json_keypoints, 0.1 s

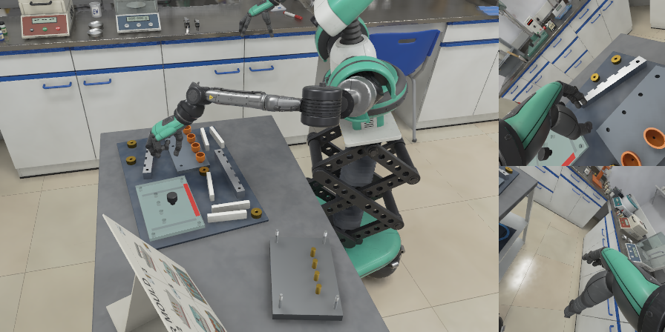R 390 -308 206, 0 0 -100, 100 0 0, 96, tips 15 -12 123, 21 106 124, 4 106 125, -13 107 122, -28 104 102. L 645 335 84, 1 0 -100, -100 -10 -1, 36, tips 15 -22 125, 24 -72 125, 6 -73 125, -10 -40 66, -21 -39 59. Base. Camera 398 1368 844, 0 -79 -61, -100 -2 3
{"right": {"points": [390.1, -308.2, 326.5, 332.0, -308.4, 206.5, 448.0, -308.5, 206.5], "thumb": [15.0, -12.0, 123.1], "index": [21.1, 105.6, 124.2], "middle": [4.0, 106.3, 125.3], "ring": [-12.5, 106.7, 121.6], "little": [-28.1, 104.4, 102.2]}, "left": {"points": [644.1, 335.2, 204.3, 617.5, 332.5, 84.0, 672.9, 338.0, 84.5], "thumb": [14.7, -21.7, 124.7], "index": [24.1, -72.1, 125.1], "middle": [6.2, -72.6, 125.3], "ring": [-9.9, -40.1, 66.0], "little": [-21.4, -38.8, 59.2]}, "base": [0.0, 0.0, 0.000]}

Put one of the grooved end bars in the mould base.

{"right": {"points": [390.1, -308.6, 326.4, 332.1, -308.6, 206.4, 448.1, -308.7, 206.4]}, "left": {"points": [684.8, 298.6, 198.3, 658.5, 295.4, 78.1, 713.5, 301.3, 78.6], "middle": [6.2, -71.9, 125.2], "ring": [-9.8, -40.2, 65.7], "little": [-21.2, -38.6, 58.9]}, "base": [0.0, -0.1, 0.000]}
